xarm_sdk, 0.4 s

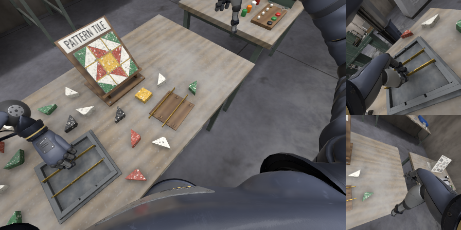R 556 -293 324, 0 0 -100, 100 0 0, 96, tips 15 -12 123, 21 106 124, 4 106 125, -13 107 122, -28 104 102. L 321 307 40, -4 -6 -100, 87 49 -7, 0, tips 15 -39 125, 24 -53 126, 7 -53 126, -10 -42 57, -22 -41 52. Base. Camera 113 -16 610, 47 -12 -88, -24 -97 0
right.set_servo_cartesian([555.8, -293.0, 324.5, -180.0, 0.0, 90.0])
right.set_gripper_position(850)
right.move_thumb(14.9, -12.0, 123.1)
right.move_index(21.1, 105.6, 124.2)
right.move_middle(3.9, 106.3, 125.3)
right.move_ring(-12.5, 106.7, 121.6)
right.move_little(-28.2, 104.3, 102.2)
left.set_servo_cartesian([321.3, 307.4, 40.0, -176.2, 1.6, 119.5])
left.set_gripper_position(0)
left.move_thumb(14.7, -39.0, 124.6)
left.move_index(24.0, -52.6, 126.1)
left.move_middle(6.7, -53.3, 126.2)
left.move_ring(-9.7, -41.9, 57.4)
left.move_little(-21.7, -40.9, 52.3)
base.move(0.0, 0.0, 0.0)

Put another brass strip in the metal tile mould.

right.set_servo_cartesian([555.9, -293.2, 324.4, -180.0, 0.0, 90.0])
left.set_servo_cartesian([321.4, 307.4, 36.9, -175.3, 1.4, 119.6])
left.move_thumb(15.8, -47.7, 122.5)
left.move_index(22.8, -48.0, 124.5)
left.move_middle(6.2, -49.0, 124.3)
left.move_ring(-9.8, -42.0, 57.2)
left.move_little(-21.4, -40.9, 52.3)
